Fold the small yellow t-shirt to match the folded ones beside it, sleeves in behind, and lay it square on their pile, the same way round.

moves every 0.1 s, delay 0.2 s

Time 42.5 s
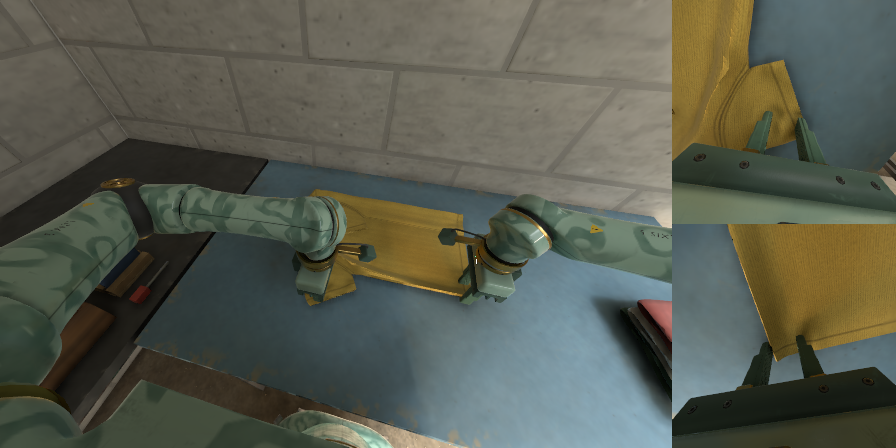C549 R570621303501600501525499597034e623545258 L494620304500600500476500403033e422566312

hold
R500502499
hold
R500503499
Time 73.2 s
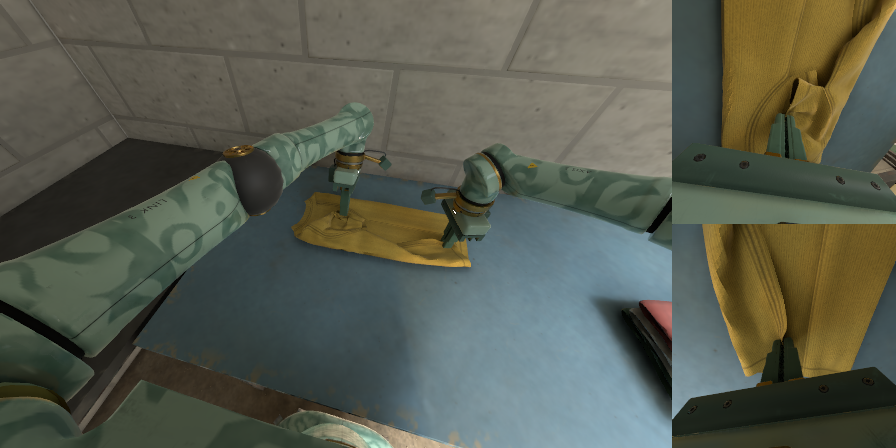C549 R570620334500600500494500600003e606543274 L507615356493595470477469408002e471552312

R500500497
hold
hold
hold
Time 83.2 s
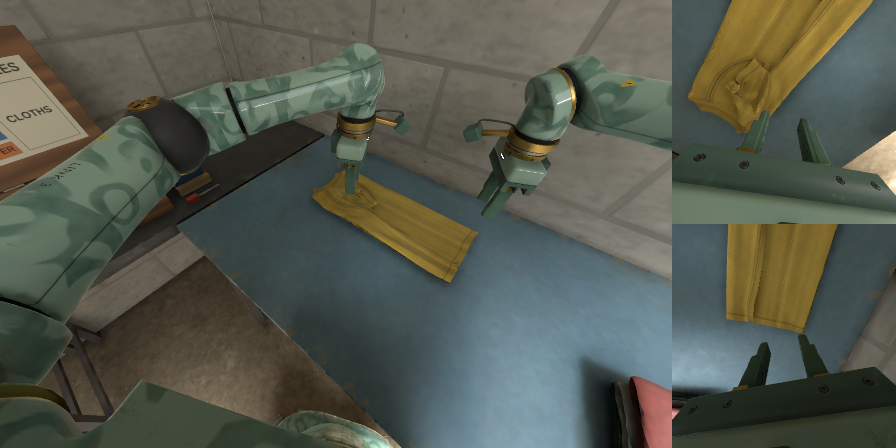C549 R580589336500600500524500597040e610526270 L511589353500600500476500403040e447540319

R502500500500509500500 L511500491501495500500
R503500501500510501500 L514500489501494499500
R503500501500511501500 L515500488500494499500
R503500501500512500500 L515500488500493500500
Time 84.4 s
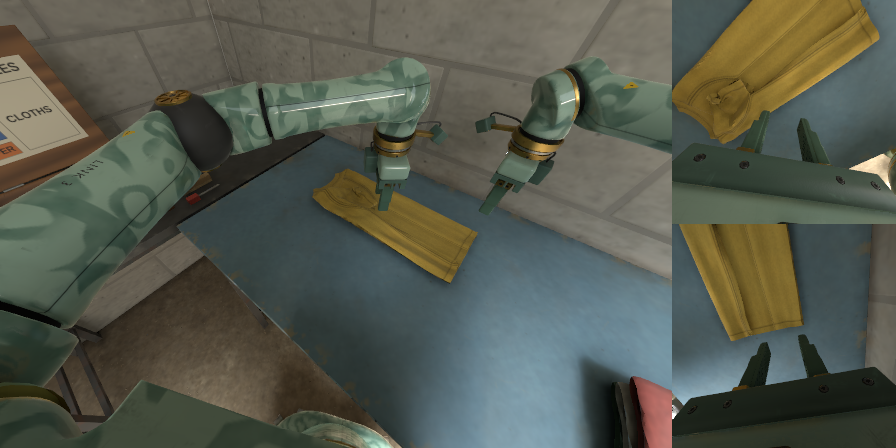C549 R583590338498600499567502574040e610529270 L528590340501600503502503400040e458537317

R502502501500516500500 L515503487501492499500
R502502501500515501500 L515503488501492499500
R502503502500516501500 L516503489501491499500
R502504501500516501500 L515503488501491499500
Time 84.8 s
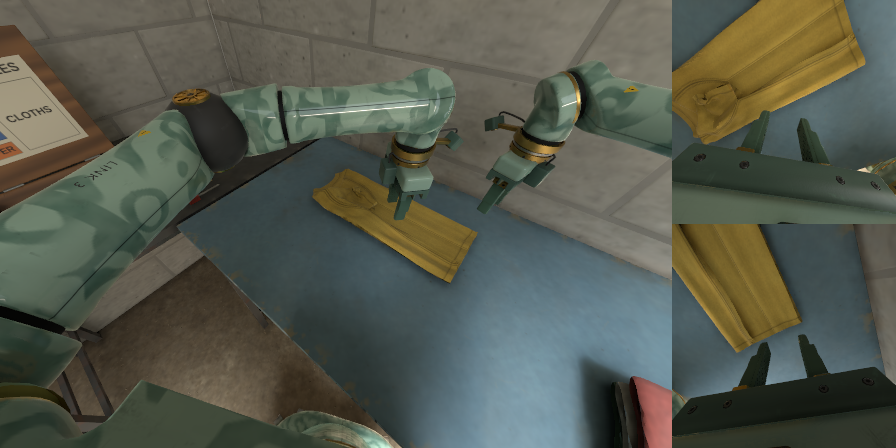C549 R584592338497600500583502555040e611530270 L535591335501600504515504401040e464537316

R502504501500516500500 L515503488501492499500
R502503501499517500500 L514504489501492500500
R501504501499517501500 L514504489501491500500
R501505501500517501500 L514505489501491499500
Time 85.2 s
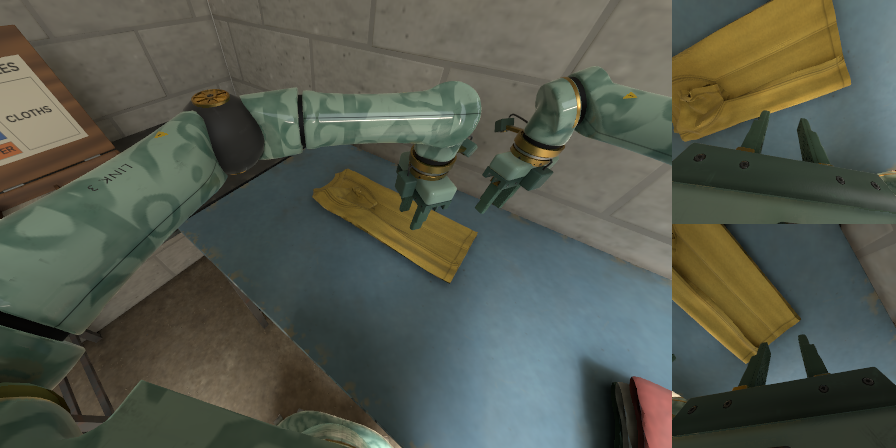C549 R586593339496600501594503533040e611532270 L542593330501600506528506404040e470536314

R502504501500517500500 L513505490501491499500
R501504501500516500500 L512505490501491499500
R501505501500516501500 L512505490501491499500
R501505500500516501500 L512505491501491499500
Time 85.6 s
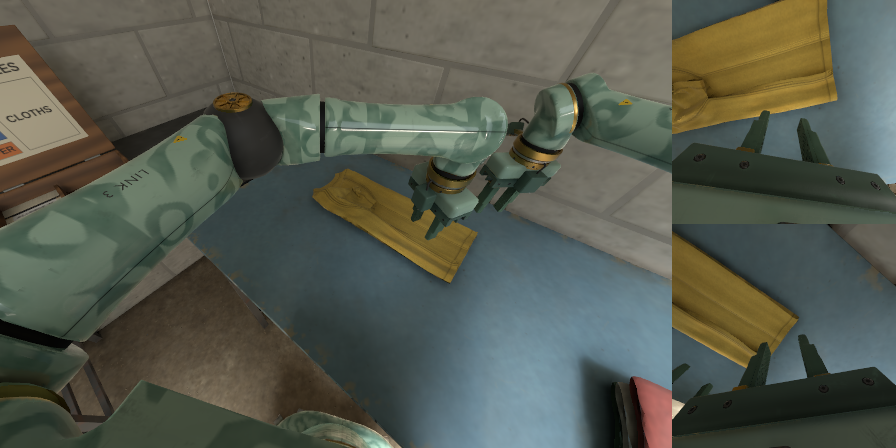C549 R586596340496600502600504507040e611534270 L548596326501600508542507409040e476537311

R501505500500516501500 L511505491501491499500
R500505500500517500500 L510506492501492499500
R500505500499517500500 L510506493501492499500
R500506500499516501500 L510506493501491499500
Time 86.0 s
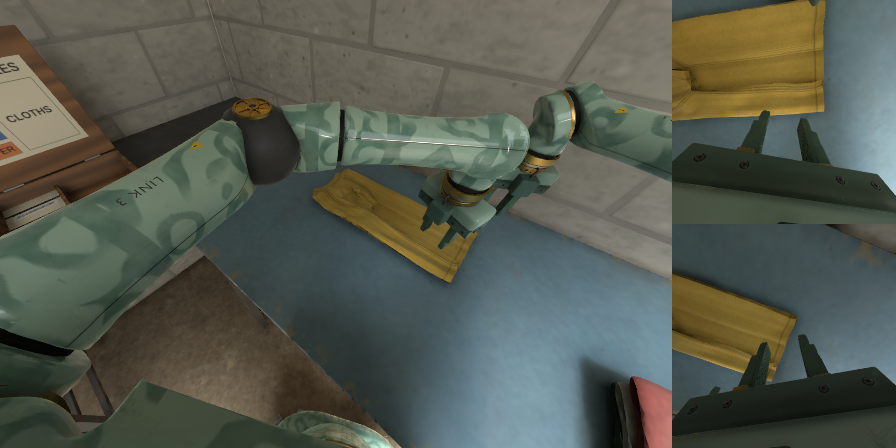C549 R587599340495600503597506478040e611537270 L554599321501600510555508417040e481537309

R501506500500515501500 L509505493501492499500
R501505500500515500500 L508505493501492500500
R500505500500514500500 L507506494500492500500
R499507500500511501500 L507507494500494499500
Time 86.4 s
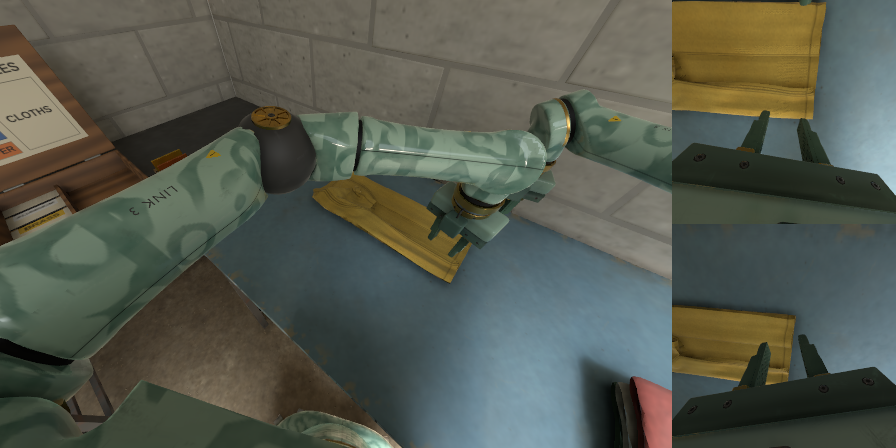C549 R587601341495600504590506458040e612539270 L557601319501599511564508424040e486538306

R500507500500507501500 L507507495501496499500
R500507500500505500500 L506508495500496499500
R499509500500504500500 L505509495500497500500
R499510500500503500500 L505510496500497500500
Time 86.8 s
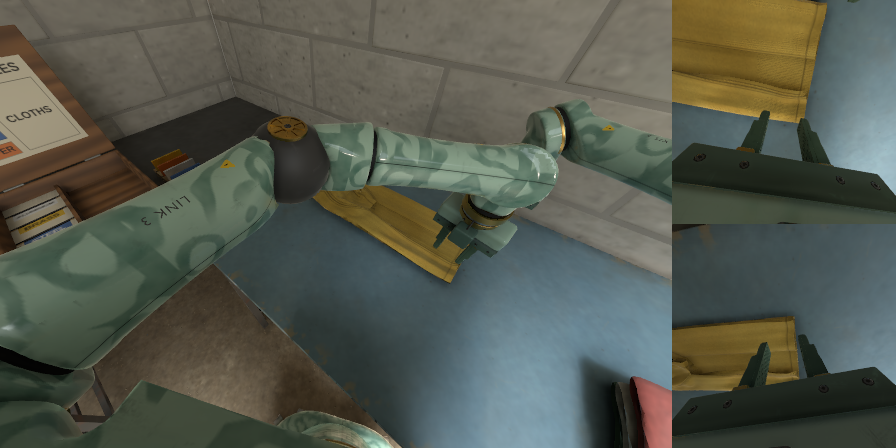C549 R587604341494600504583507445040e612541270 L561604317500599511571508430040e489540304

R499510500500503500500 L505510496500497499500
R499511499500503500500 L504510497500497499500
R499511499500503500500 L503510497500497500500
R499509500500503500500 L503510497500498500500
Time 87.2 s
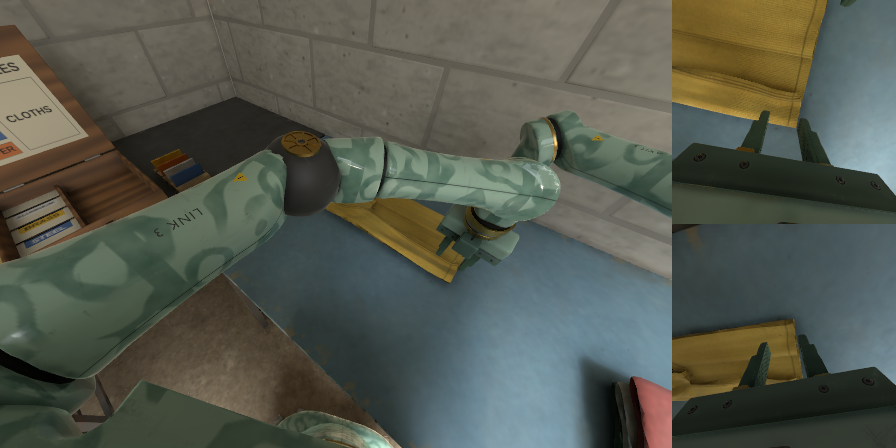C549 R587609341494600504580507440040e611544270 L563609315500599511575507434040e491543301

R499508500500503500500 L503509497501498499500
R499505499 L501505498
L500501499
L500500500500500500500
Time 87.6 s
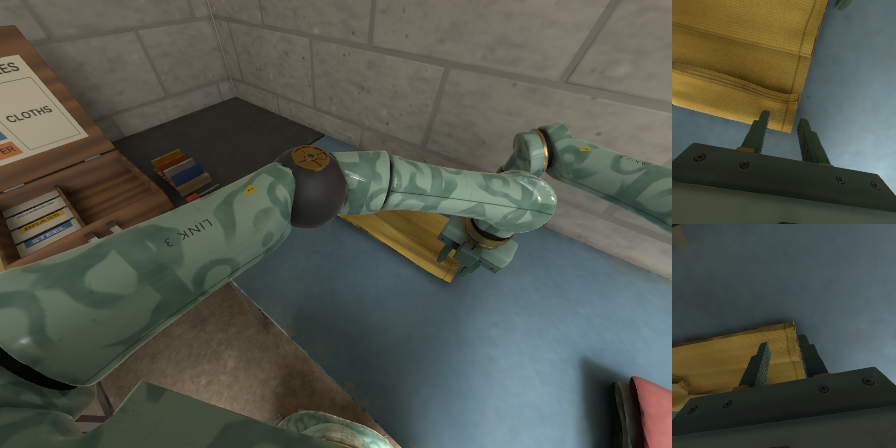C549 R586613341495600504577507437040e611546270 L564613314500599511577507436040e493545300

R500500500
hold
hold
R499502499 L500502500
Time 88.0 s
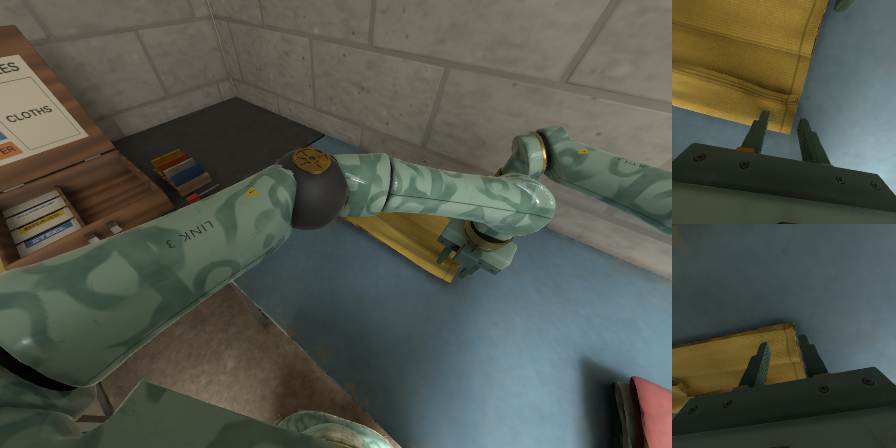C549 R586614341495600505577507437040e611546270 L564614314500599511577507437040e493546300

R500507499 L499506500
R500510499 L499509500
R500511499500501500500 L500510501
R500511499 L500509500
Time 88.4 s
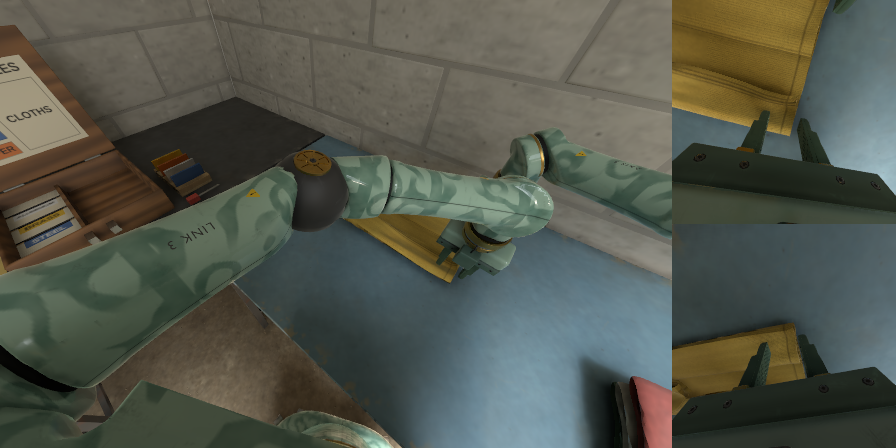C549 R586616341495600505577507437040e610548270 L564616314500599512577507436040e493547300

R500511499500500500500 L499509500
R500510499 L499509501
R500508499 L500508501
R500508499
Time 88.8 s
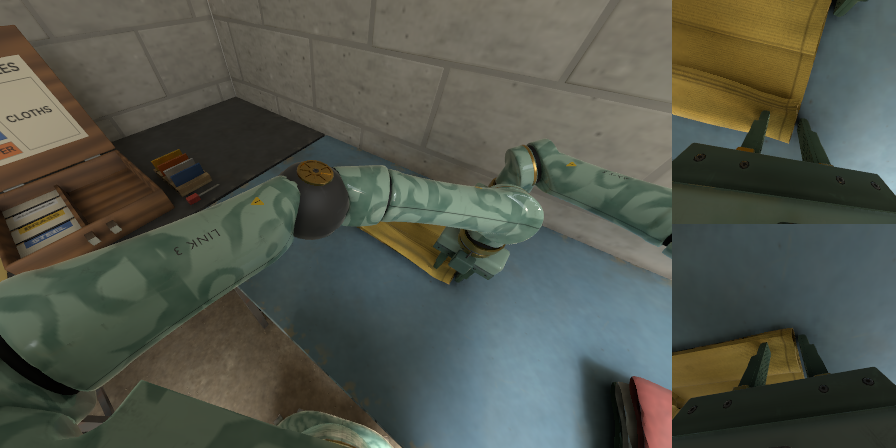C549 R586621341495600504577507436040e610550270 L564620315500599512577507436040e494550299

R501506499 L500506501
L499504500
R501505499
R501504499 L500503500
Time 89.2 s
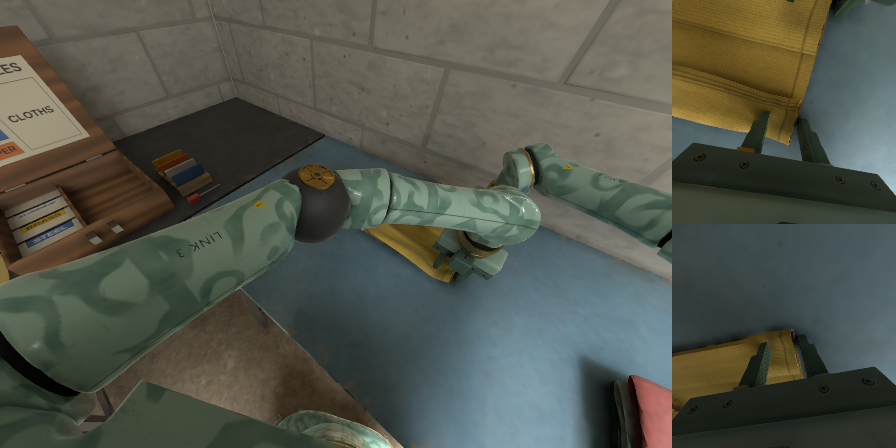C549 R587621341495600505577507436040e610551271 L565620315501599511577507436040e494550299

R501503499499500500490 L500503500500500500491
hold
hold
L500502500500500500497
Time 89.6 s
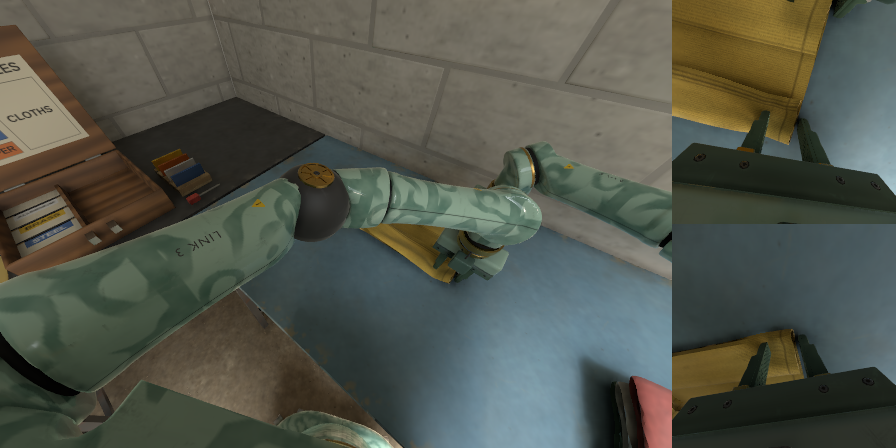C549 R587621341495600504577507436030e610550271 L564620315500599512577507437031e494550299

hold
hold
R501504499500500500490 L500503499499500499493
R501504499500500500490
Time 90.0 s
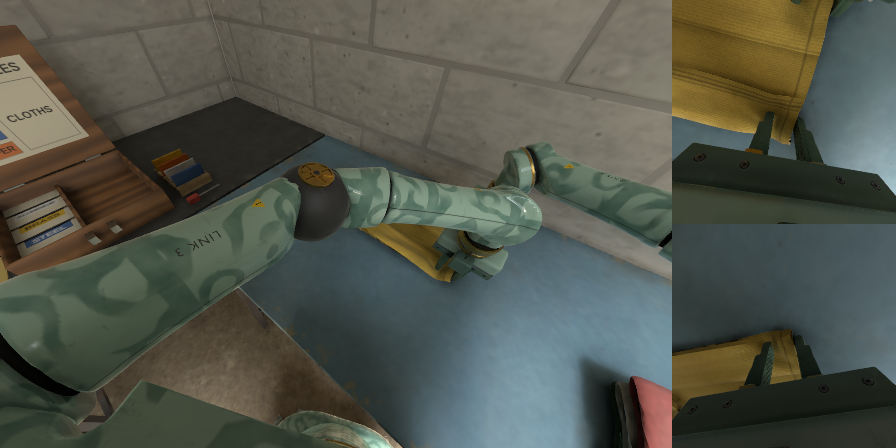C549 R587621341495600505577507436030e610550271 L564620315500599512577508437028e494549299

L501503499
hold
R501503499499500500493 L501503499500500500491
hold
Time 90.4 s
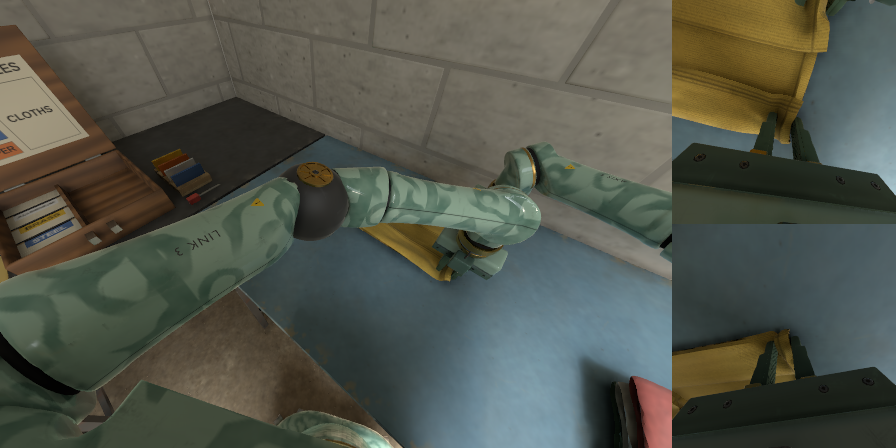C549 R586621341494600505577508437021e610551270 L564619315501599512577507437022e494550299

R502504499
L500503499
R501504499499500499493 L500502499499500500494
hold
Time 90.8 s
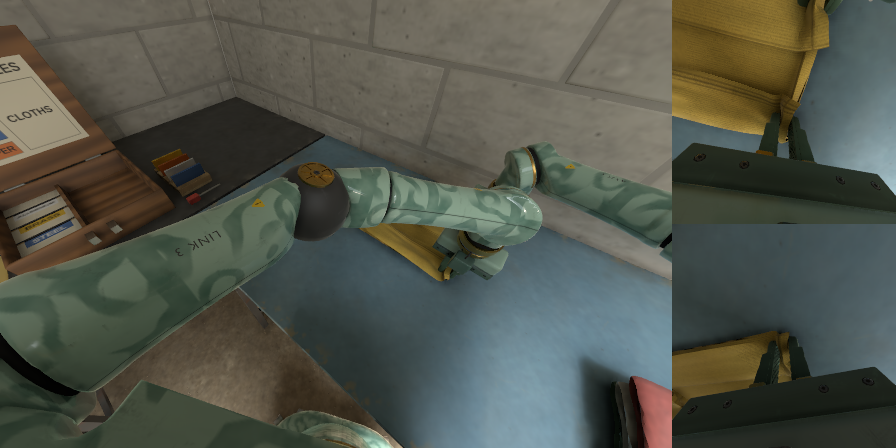C549 R586621341494600505577508437015e610551270 L564619315500599512577508437014e494549299

R502504498 L501503500
hold
hold
hold
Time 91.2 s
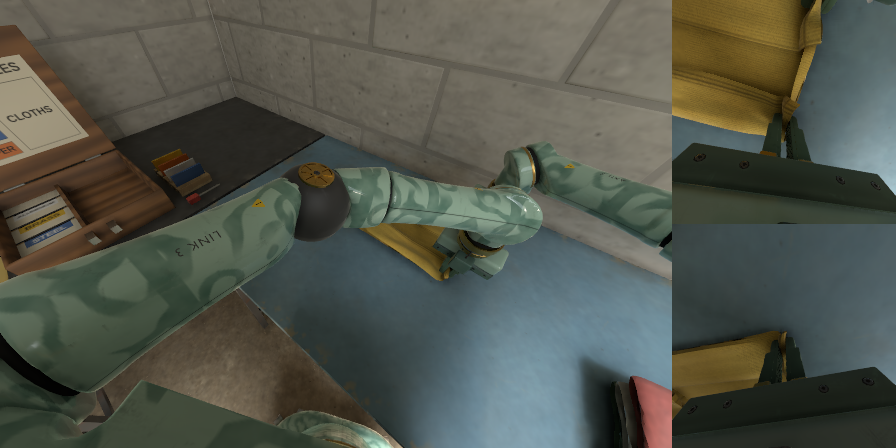C549 R586621341494600505577507437007e610550271 L564619315500599512577508437008e494549299

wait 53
R502503499
R502499499 L500499499
R501495499 L500495499
R501490499 L500490500500500499500
R500485499 L499485499
R499481500 L499481499
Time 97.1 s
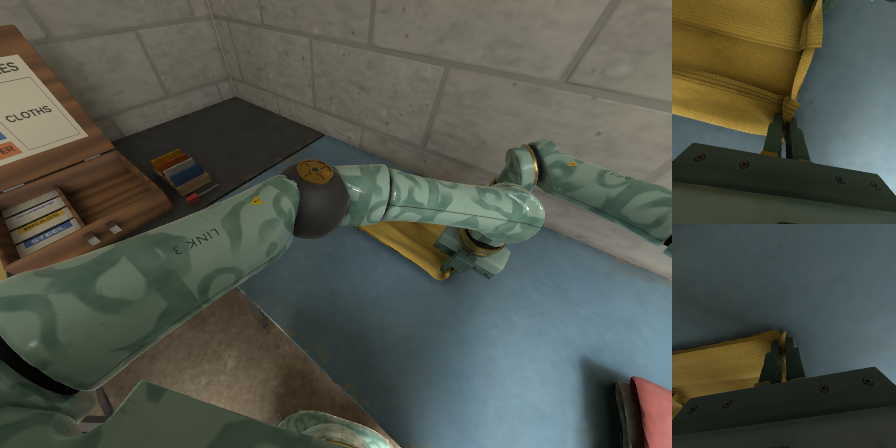C549 R587618340494600504577507436007e610549270 L564617315501599512577507437007e493548300

R499479500 L499479500
R498478500 L498478500
R498476501 L498476501
R498474501 L498475500
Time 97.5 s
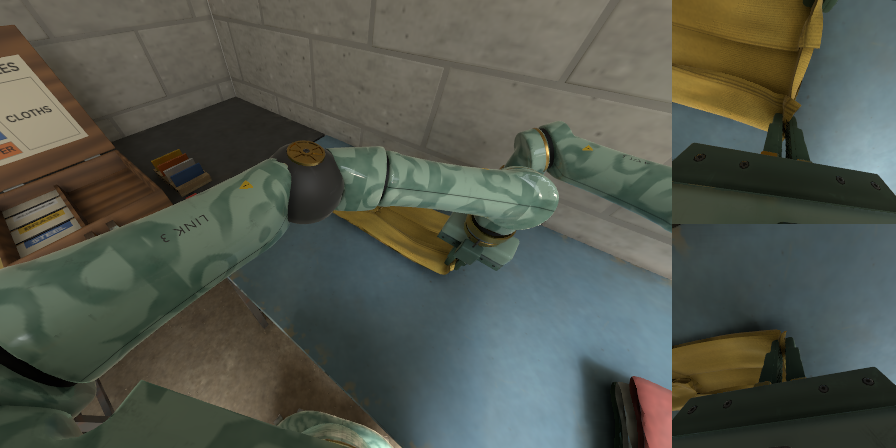C549 R586609341495600504577507436007e611544270 L564608315501599512577507437007e491543302

R498474501499500499500 L498474500499500499500
R497473502 L497473501
R495472503499500499500 L495473503499500499500
R495473503498500498500 L495474503498500499500
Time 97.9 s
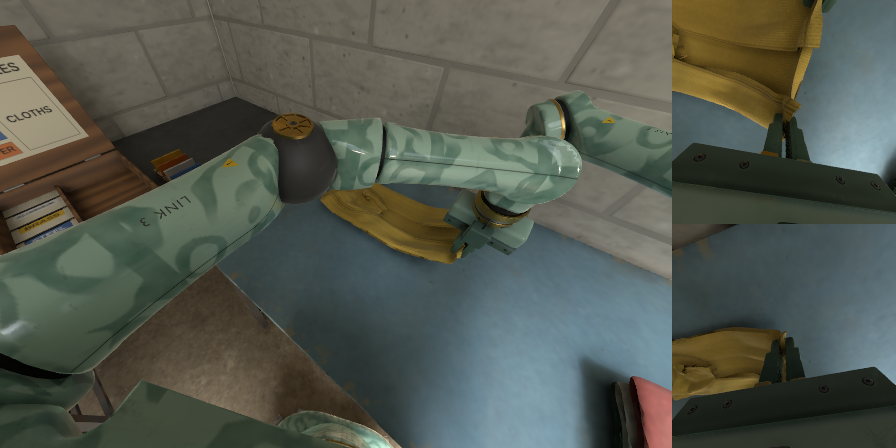C549 R585596342496600503577506436007e610538271 L562595315502599511577505437007e489536303

R494474504 L494474504498500499500
R493476504499500499500 L493475505499500498500
R493477505499500499500 L493477505
R492478505499500498500 L493479505499500499500
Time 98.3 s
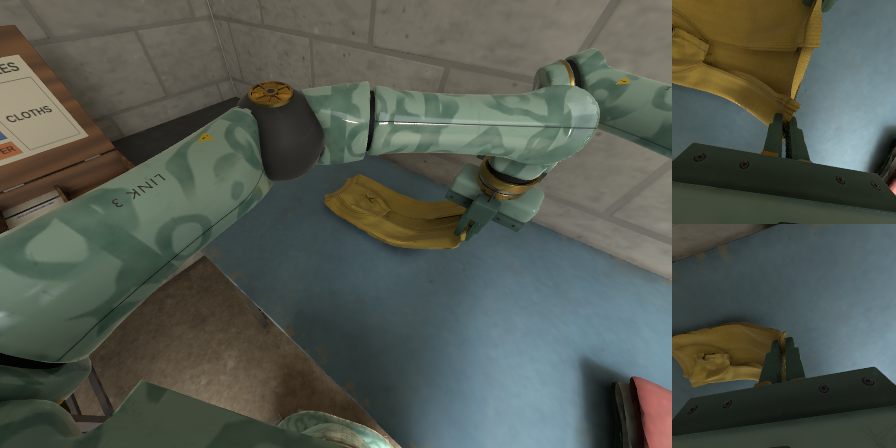C549 R583586343497600502577503436007e606531274 L560585317505599509577502437007e485530306

R493480504 L493481505
R494483504499500499500 L494483505499500499500
R494486504 L495486504
R495488503 L495488503
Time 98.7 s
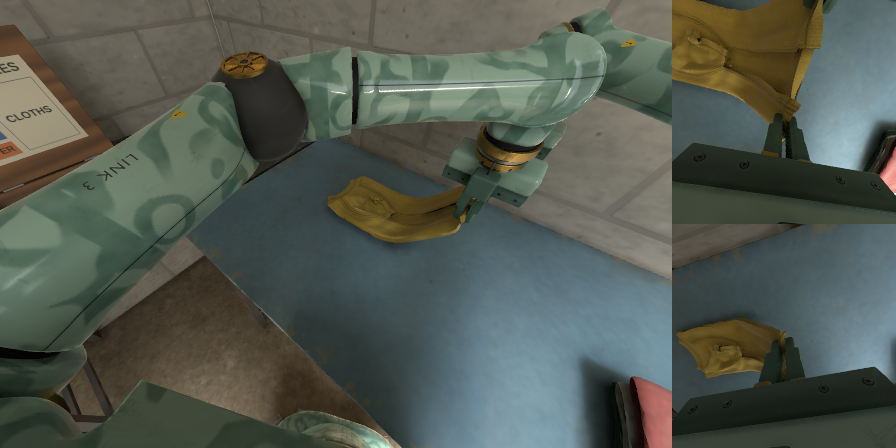C549 R580577346500600500577500436007e601525276 L557577320506600508577500437007e482525307

R496491502500500499500 L496491502499500500500
R498495501 L498495500
hold
hold
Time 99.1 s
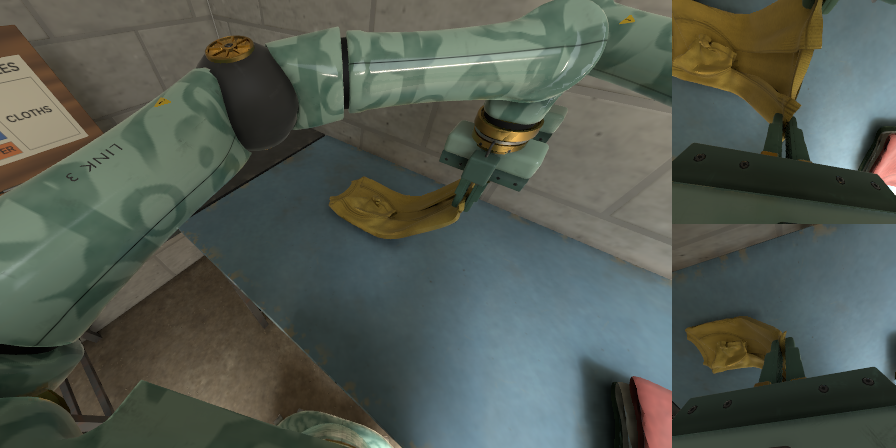C549 R578574347500600500577499436007e598523278 L556573321506600507577499437007e480523307

hold
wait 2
B502505500
B506513500
B511521500
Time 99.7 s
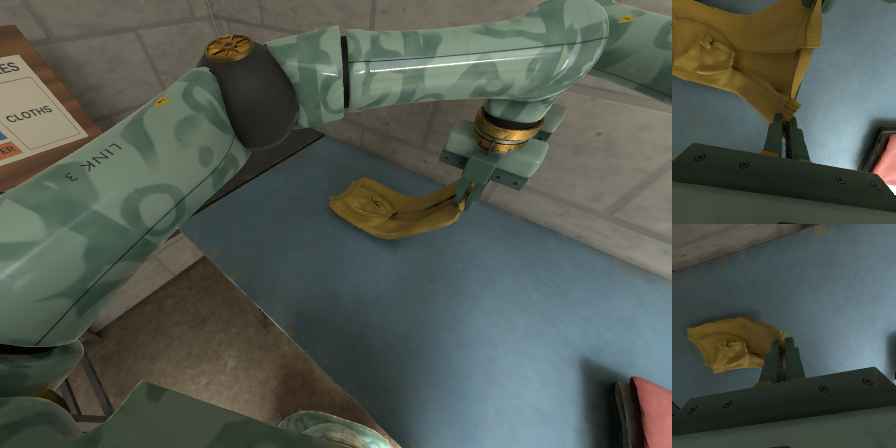C549 R578574347500600500577500436007e597523278 L556573321506600507577499437007e480523308

B514527500
B516532500
B517533500
B516533500
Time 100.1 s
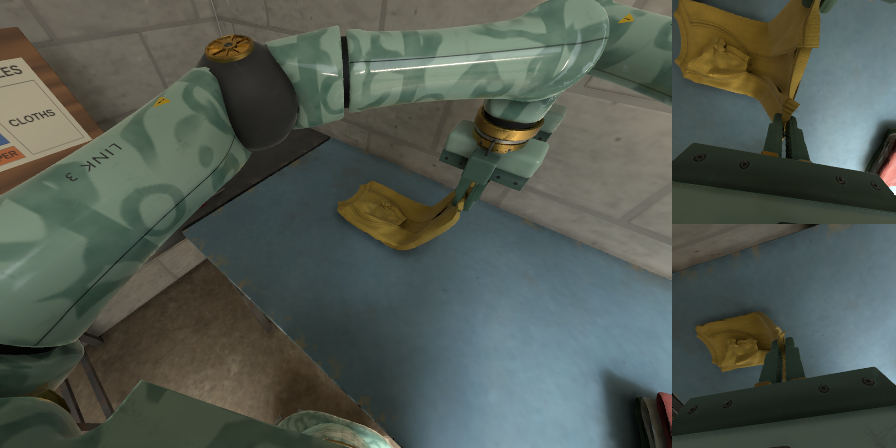C549 R578574347500600500577499436007e596523279 L556573321506600507577499437007e479523309

R500499500 B514529500
L500499499 B511522500
B507514500
B503506500
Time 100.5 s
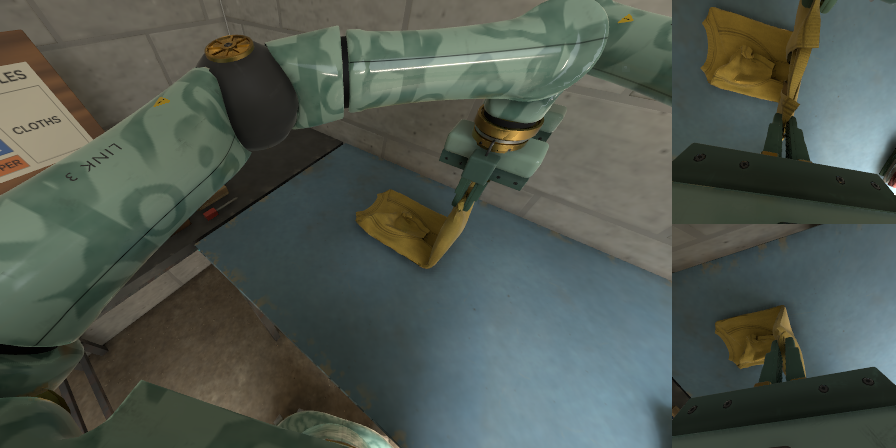C549 R579574347501600500577499436007e598523278 L556573321507600507577499437007e480523308

hold
hold
hold
hold
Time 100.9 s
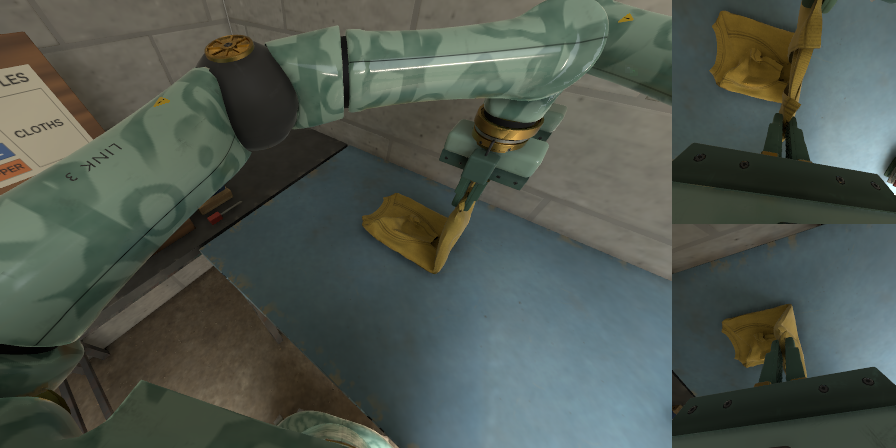C549 R578574347501600500577499436007e598523278 L556573321506600507577499437007e480523308

hold
hold
hold
hold
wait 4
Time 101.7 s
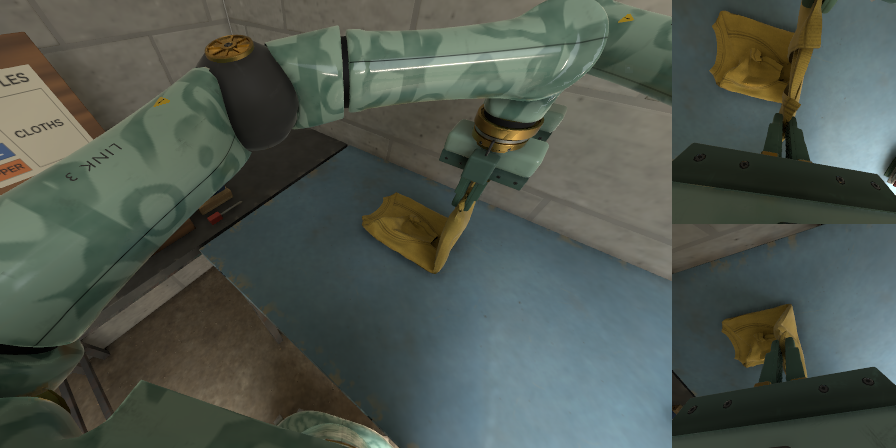C549 R578574347500600500577499436007e598523278 L556573321506600507577499437007e480523307

R497500502 L496500502
R493500505 L493501505
R490501508499500499500 L490502508499500499500
R489503509 L489502509
R488505510 L487503510499500499500
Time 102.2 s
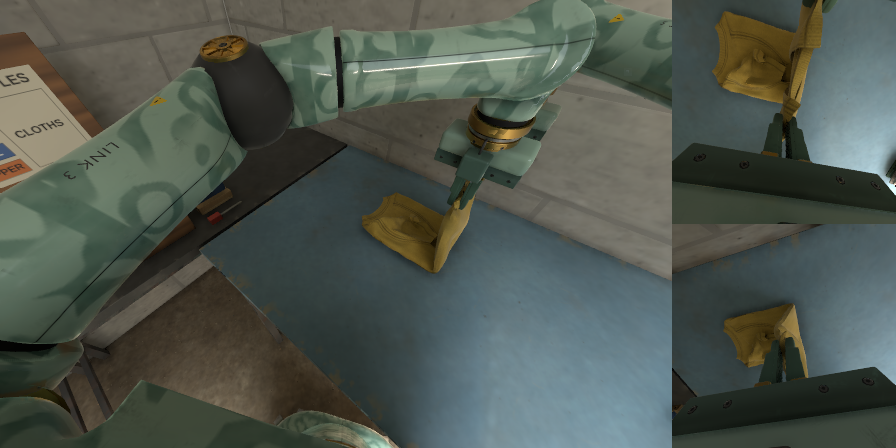C549 R576574350501600499577499436007e594523280 L553574323507600506577499437007e478524309

R488505511500500499500 L487505510
R487506511499500498500 L486507511500500499500
R486508511 L486508511500500499500
R487509510 L487509510499500499500
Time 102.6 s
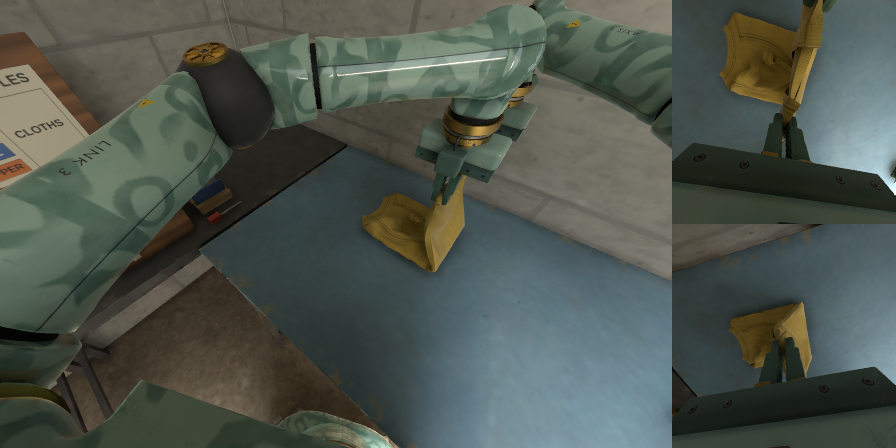C549 R571577354503600498577497436007e584525285 L548576328508600505577497436007e471526312

R489510509500500499500 L489509509
R490511508 L490510509
R491511508 L491510508
R493508506 L493509506500500499500
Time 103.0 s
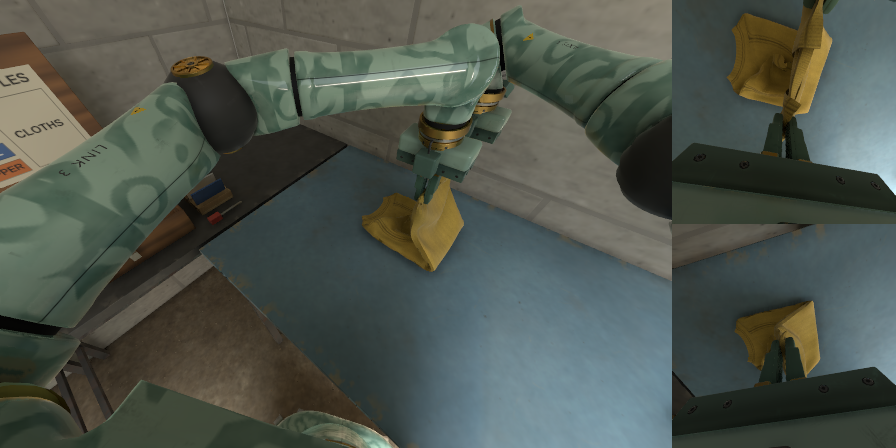C549 R565581359504600497577495436007e572529288 L543581333509599504577496436007e466530315

R494507503e472511504 L495507503
Re481506503 L497503501
hold
hold
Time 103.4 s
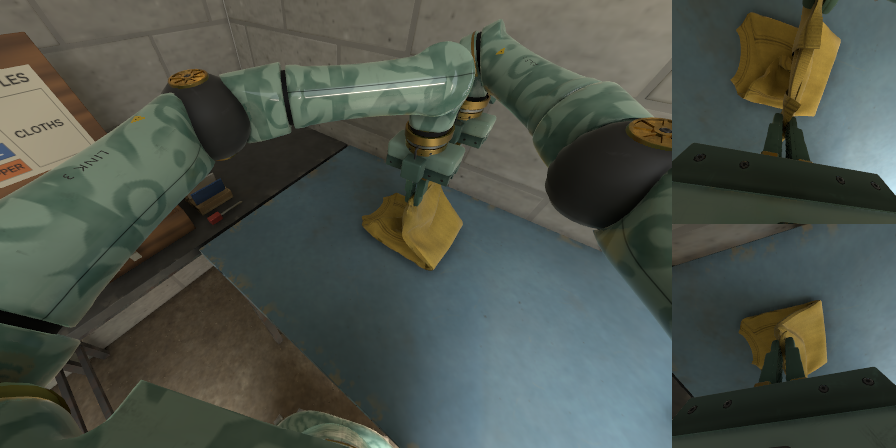C549 R563585360504600497577495436007e561533290 L540584335510599504577495436007e464532316

hold
hold
R499499499
hold
hold
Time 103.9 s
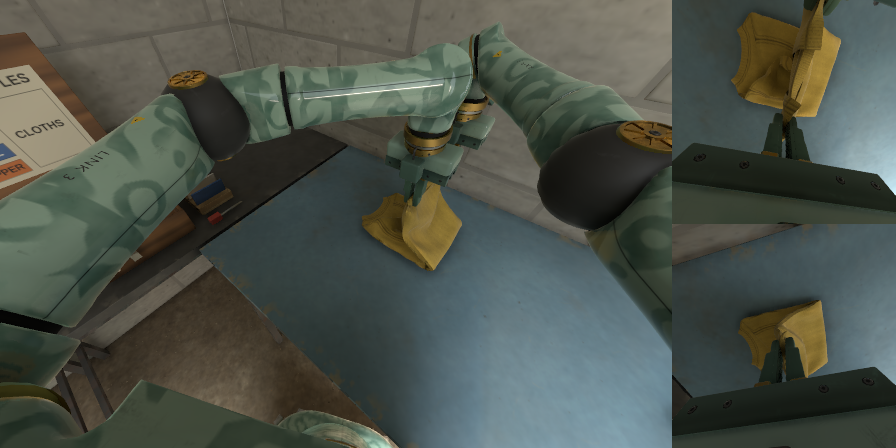C549 R563585361504600497577495436007e562533290 L540584335510599504577495436007e464532316

Re492501501
hold
hold
hold
